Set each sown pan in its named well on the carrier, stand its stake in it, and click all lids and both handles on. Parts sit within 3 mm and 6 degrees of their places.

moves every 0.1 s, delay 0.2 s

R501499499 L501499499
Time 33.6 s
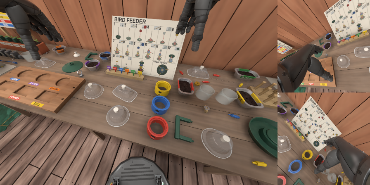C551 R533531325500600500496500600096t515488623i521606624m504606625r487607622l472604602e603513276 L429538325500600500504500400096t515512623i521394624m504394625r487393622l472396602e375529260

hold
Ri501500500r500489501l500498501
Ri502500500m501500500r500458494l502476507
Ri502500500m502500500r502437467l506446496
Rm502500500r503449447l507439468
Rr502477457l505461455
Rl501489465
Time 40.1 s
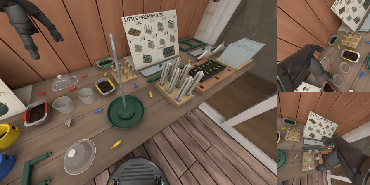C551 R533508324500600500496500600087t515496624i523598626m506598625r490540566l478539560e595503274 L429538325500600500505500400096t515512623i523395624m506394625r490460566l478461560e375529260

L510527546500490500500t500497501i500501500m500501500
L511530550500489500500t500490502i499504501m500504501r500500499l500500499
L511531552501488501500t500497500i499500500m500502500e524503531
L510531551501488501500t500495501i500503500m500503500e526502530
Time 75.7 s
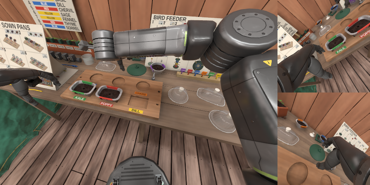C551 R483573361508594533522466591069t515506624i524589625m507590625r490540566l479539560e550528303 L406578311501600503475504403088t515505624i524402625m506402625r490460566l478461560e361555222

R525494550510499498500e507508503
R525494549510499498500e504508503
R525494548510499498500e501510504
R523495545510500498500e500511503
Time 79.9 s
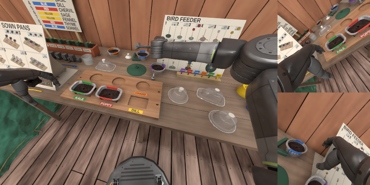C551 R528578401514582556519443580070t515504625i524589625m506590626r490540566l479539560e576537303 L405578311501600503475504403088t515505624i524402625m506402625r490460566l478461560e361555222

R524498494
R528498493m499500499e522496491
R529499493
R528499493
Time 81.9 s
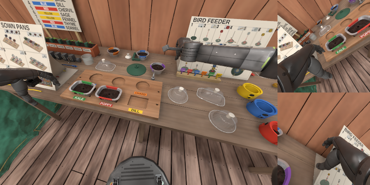C551 R558575391513582556519443580070t515504625i524589625m506589625r490540566l479539560e603535289 L405578311501600503475503403088t515505624i524402625m506402625r490460566l478461560e361555222

R495483489
R498491495
hold
R501499499
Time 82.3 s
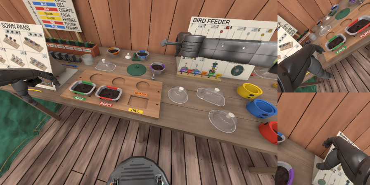C551 R555568387513582556519442579070t515504625i524589625m507589625r490540566l479539560e603532288 L405578311501600503475504403088t515505624i524402625m506402625r490460566l478461560e361555222

hold
hold
R502499487t500495500i500505500m500505500
R502499475t500492500i500509500m500509500e511496489
R503499461e518495482
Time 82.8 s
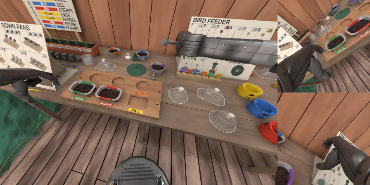C551 R555568387513582556519442579070t515504625i524589625m507590625r490540566l479539560e603532287 L405578311501600503475504403088t515505624i524402625m506402625r490460566l478461560e361555222

R503498453t500496500
R503499450
R503499451
R503500460e515500483
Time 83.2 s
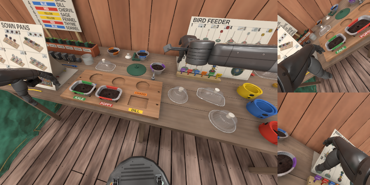C551 R556568372513581557519442579087t515496625i524598625m507598625r490540566l479539560e609531282 L405578311501600503475504403088t515505624i524402625m506402625r490460566l478461560e361555222

R502500470e510497487
R501499484e505497493
R501500493
hold
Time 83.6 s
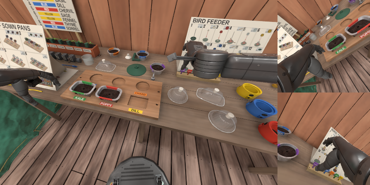C551 R557568358513581557519442579087t515496625i524598625m507598625r490540566l479539560e615531275 L405578311501600503475504403088t515505624i524402625m506402625r490460566l478461560e360555222

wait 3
R500498499
R499498499
hold
hold
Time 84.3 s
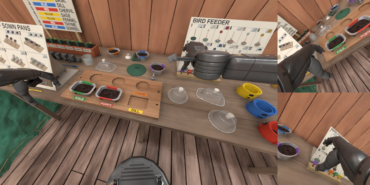C551 R557568358513582556519442580087t515496625i524598625m507598625r490540566l479539560e616531274 L405578311501600503475504403088t515505624i524402625m506402625r490460566l478461560e360555222

hold
B500499500
B501492500
B504479499
B507464499
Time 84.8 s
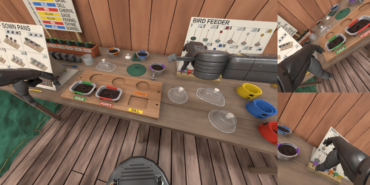C551 R557568358513582556519442580087t515496625i524598625m507598625r490540566l479539560e617531275 L405578311501600503475504403088t515505624i524402625m506402625r490460566l478461560e362555222

B508452498
B509444498
B510441498
B510443499
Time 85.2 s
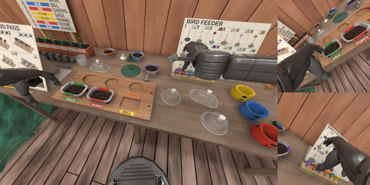C551 R557568358513582556519442580087t515496625i524598625m507598625r490540566l479539560e620532274 L406578311501600503475503403088t515505624i524402625m506402625r490460566l478461560e364555224

B509452499
B507461498
B504475499
hold
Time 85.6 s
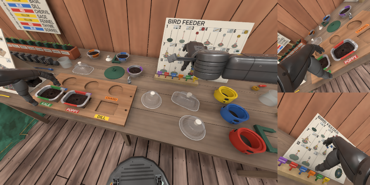C551 R556568358513582556519442580087t515496625i524598625m507598625r490540566l479539560e614531274 L405578311501600503475503403088t515505624i524402625m506402625r490460566l478461560e359555222

hold
hold
hold
hold
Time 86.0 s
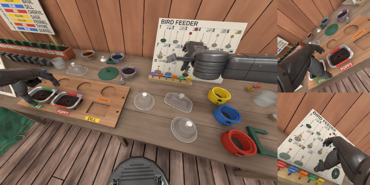C551 R556568357513582556518442579087t515496625i524598625m507598625r490540566l479539560e615531275 L405578311501600503475504403088t515505624i524402625m506402625r490460566l478461560e360555222

hold
hold
hold
R502499498
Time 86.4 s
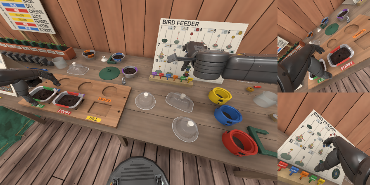C551 R556568358513582556519442580087t515496625i524598625m507598625r490540566l479539560e615531275 L405578311501600503475503403088t515505624i524402625m506402625r490460566l478461560e360555222

R514500495499503501500
R528501490497507503500
R544501485496511505500
R553501482495514506500e523511469
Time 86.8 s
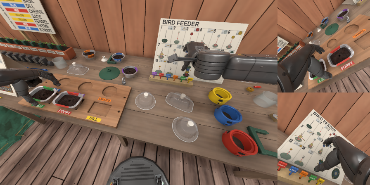C551 R558568357514582556519443580087t515496625i524598625m507598625r490540566l479539560e617532274 L405578311501600503475504403088t515505624i524402625m506402625r490460566l478461560e361555222

R559502481494515506500e523512465
R560503481494515506500
R560504481494515506500
R560503481495515506500
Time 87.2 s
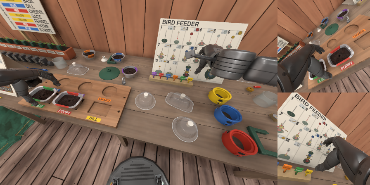C551 R579569350516587546539451578087t515496625i524598625m507598625r490540566l479539560e627538259 L405578311501600503475504403088t515505624i524402625m506402625r490460566l478461560e360555222

R560502481495516506500
R560502481494516506500
R559502481494516506500
R559503481495515505500
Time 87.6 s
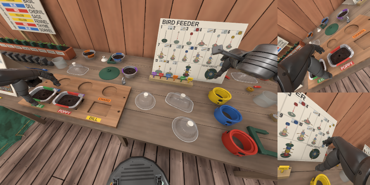C551 R600571343517591538556459572087t515496625i524598625m507598625r490540566l479539560e632545249 L405578311501600503475504403088t515505624i524402625m506402625r490460566l478461560e360555222

R559503481495515505500
R559503480495516506500
R559503481495516506500
R560503481495516505500
